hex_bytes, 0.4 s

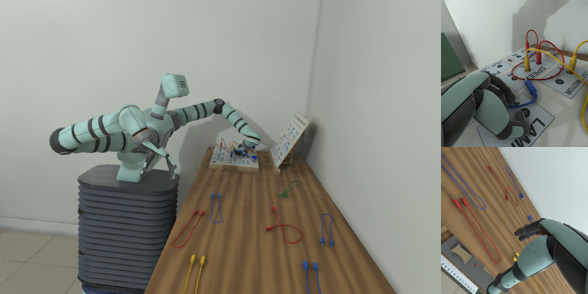R -177 352 1027, -2 99 -15, 100 1 -6, 81, tips 13 -10 103, 18 89 104, 3 90 105. L 165 513 1971, 21 82 53, 93 0 -37, 13, tips 14 -21 90, 14 -58 92, 5 -36 62. Base. Camera 543, 2 23 97, 100 -7 0

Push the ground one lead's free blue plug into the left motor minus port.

8008008008008008000008008008008008008008008008008217FD7CD800800800D2B8008008007F780D7FE800800800800800800
